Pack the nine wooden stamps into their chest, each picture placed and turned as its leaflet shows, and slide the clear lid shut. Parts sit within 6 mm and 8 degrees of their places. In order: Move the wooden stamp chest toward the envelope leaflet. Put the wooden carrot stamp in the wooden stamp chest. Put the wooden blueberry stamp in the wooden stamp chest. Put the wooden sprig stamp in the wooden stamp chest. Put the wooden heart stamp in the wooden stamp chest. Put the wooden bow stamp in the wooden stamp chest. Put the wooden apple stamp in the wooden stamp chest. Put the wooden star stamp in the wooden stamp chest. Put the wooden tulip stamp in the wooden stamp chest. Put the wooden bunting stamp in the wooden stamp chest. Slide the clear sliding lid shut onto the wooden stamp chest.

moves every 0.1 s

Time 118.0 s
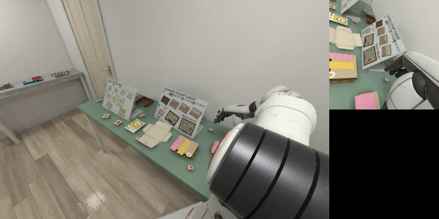C535 R584618373501600500471500596137t521485675i530648677m506649678r482650673l460647646e526536270

hold
Ri499500500m500498500
Ri497500500m500473498r500485502l500497502
Ri494500500m501437479r501441491l502469509
Ri493500499m502425446r502417458l509424494
Rm503449440r503434425l510416453
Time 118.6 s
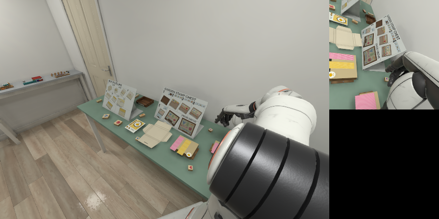C535 R584618373501600500471500596116t521484675i525648677m506596664r483603669l462623654e526536270

Rm502480460r501474440l505452435
Rm501496486r501495474l502489452
Rm500499492r501500497l500501485
Rm500500494r501500497l501500497
R500498500r501500497l501500497
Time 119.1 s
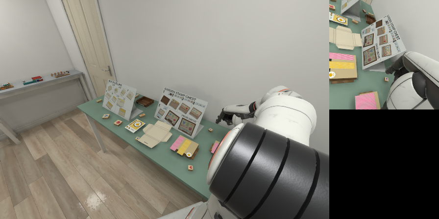C535 R584618373501600500471500596097t521484675i522643678m509562607r486557599l470555589e526536270

R500492500r500500497l501500497e500493500
R499485500r500500497l500500498e500484500
R499479499l500501499e500479500
R500475499r500500498l500501499e499479499
R500474500e499479499
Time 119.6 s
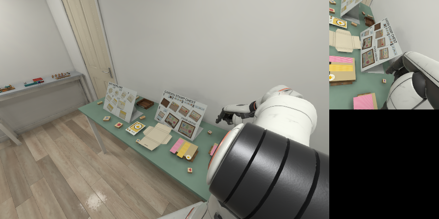C535 R584617373501600500471500596097t521484675i522643678m509562606r486557594l470555585e526536270

R500477500e500480500
R500478500e500480500
R500482500e500480500
R499481500e500480500
R499479500e500479500
